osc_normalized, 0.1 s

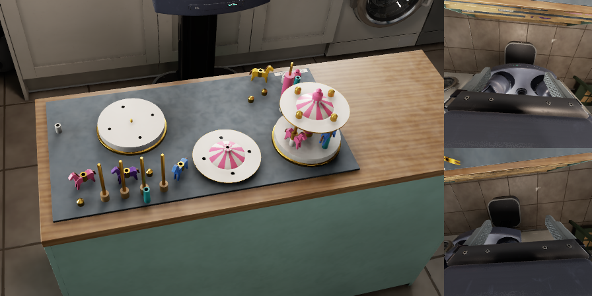R 379 -233 355, 0 0 -100, 0 -100 0, 110. L 303 57 423, 0 0 -100, 0 -100 0, 110. Base. Camera 1852 -451 1276, -62 19 -76, 23 97 6

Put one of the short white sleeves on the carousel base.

[0.003, -0.005, -0.002, 0.000, 0.000, 0.000, -1.00, 0.003, -0.005, 0.000, 0.000, 0.000, 0.000, -1.00, 0.013, -0.138, 0.091]
